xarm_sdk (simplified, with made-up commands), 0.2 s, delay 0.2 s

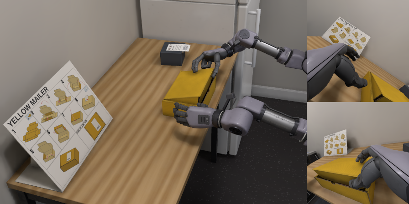R 543 -81 956, 11 81 -57, 98 2 21, 65, tips 14 7 124, 24 83 125, 5 91 125, -12 42 57, -28 39 52. L 528 229 991, 59 -74 -31, -80 -58 -15, 72, tips 15 -3 124, 25 -91 125, 5 -90 125, -15 -91 122, -37 -89 109. Base. Camera 200 1329 1809, 32 -76 -57, -94 -35 -7
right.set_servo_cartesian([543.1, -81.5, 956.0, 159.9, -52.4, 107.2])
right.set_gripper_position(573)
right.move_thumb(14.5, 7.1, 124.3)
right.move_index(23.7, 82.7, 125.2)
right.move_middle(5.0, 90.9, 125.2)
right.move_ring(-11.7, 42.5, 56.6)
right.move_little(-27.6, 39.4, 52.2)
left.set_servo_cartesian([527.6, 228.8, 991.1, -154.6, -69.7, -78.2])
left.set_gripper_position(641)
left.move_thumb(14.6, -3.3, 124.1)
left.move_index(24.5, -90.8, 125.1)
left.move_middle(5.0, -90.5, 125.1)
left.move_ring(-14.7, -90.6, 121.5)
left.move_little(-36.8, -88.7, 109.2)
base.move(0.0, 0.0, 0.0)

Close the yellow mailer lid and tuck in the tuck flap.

right.set_servo_cartesian([522.0, -81.0, 943.9, 170.4, -50.3, 98.3])
right.set_gripper_position(529)
right.move_thumb(15.6, 10.7, 125.2)
right.move_index(23.9, 83.4, 126.2)
right.move_middle(5.0, 82.6, 125.2)
right.move_ring(-11.7, 41.5, 59.6)
right.move_little(-27.6, 38.4, 54.2)
left.set_servo_cartesian([527.0, 228.9, 990.8, -154.7, -69.7, -78.2])
left.set_gripper_position(644)
left.move_thumb(14.1, -3.0, 123.8)
left.move_index(24.7, -91.0, 124.9)
left.move_middle(5.0, -90.7, 125.1)
left.move_ring(-14.7, -90.8, 121.5)
left.move_little(-37.5, -90.0, 108.5)
base.move(-0.1, 0.1, 0.0)
